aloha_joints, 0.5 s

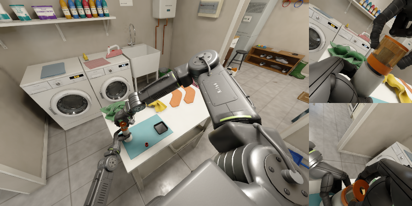R joints 104 38 -129 107 70 -25 34, 512 -92 162, -1 -1 -100, 66 75 -1, 31, tips 12 16 104, 20 60 105, 5 60 105, -9 35 48, -18 35 43. L joints 9 2 -34 82 41 -10 46, 518 -104 79, 22 -95 -24, -98 -22 -1, 25, tips 13 -19 104, 20 -55 105, 5 -59 105, -9 -37 46, -18 -35 43. Torso joints 808. Base. Head -33 43. Camera 122 -46 663, 61 -39 -69, -54 -84 0
[0.150, 0.029, -0.598, 1.427, 0.708, -0.177, 0.807, 0.32, 0.013, -0.019, 0.104, 0.020, -0.055, 0.105, 0.005, -0.059, 0.105, -0.009, -0.037, 0.046, -0.018, -0.035, 0.043, 1.820, 0.660, -2.253, 1.866, 1.213, -0.431, 0.597, 0.38, 0.012, 0.016, 0.104, 0.020, 0.060, 0.105, 0.005, 0.060, 0.105, -0.009, 0.035, 0.048, -0.018, 0.035, 0.043, 0.808, 0.000, 0.000, 0.000, -0.571, 0.755]

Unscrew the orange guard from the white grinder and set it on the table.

[0.157, 0.035, -0.606, 1.421, 0.721, -0.168, 0.809, 0.13, 0.013, -0.032, 0.101, 0.019, -0.050, 0.103, 0.005, -0.054, 0.103, -0.009, -0.037, 0.046, -0.018, -0.035, 0.043, 1.541, 0.664, -1.871, 1.522, 2.144, -0.842, -1.059, 0.20, 0.014, 0.027, 0.103, 0.019, 0.053, 0.104, 0.005, 0.053, 0.103, -0.009, 0.036, 0.047, -0.018, 0.035, 0.042, 0.808, 0.000, 0.000, 0.000, -0.568, 0.755]
